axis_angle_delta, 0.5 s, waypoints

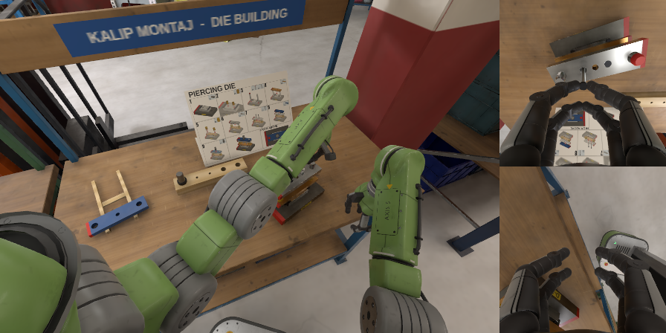R 502 -222 78, 0 0 -100, -96 -27 0, 38, tips 18 -26 146, 18 27 147, -18 27 147, -18 -27 147. L 613 -26 185, 16 11 -98, -56 83 0, 8, tips 19 12 146, 18 -12 146, -18 -6 145, -18 6 145. Base. Camera 109 18 705, 62 16 -76, 25 -97 0

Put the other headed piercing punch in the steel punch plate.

right position: 0.0 0.1 0.0; gripper: 3.7; thumb: 0.0 0.0 0.0; index: 0.0 0.0 0.0; middle: 0.0 0.0 0.0; ring: 0.0 0.0 0.0
left position: 0.0 0.0 -4.4; gripper: 0.7; thumb: 0.0 0.1 0.0; index: 0.0 -0.1 0.0; middle: 0.0 -0.1 0.0; ring: 0.0 0.1 0.0
base: 0.0 0.0 0.0
